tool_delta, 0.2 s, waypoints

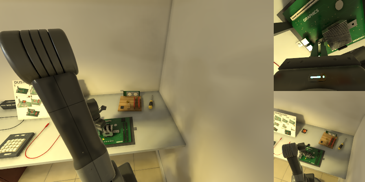R -242 609 409, 0 100 0, 94 0 -33, 8. Base. Camera 651, 0 57 82, 100 0 0

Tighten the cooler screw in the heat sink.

R500497500500500549497 B500500500
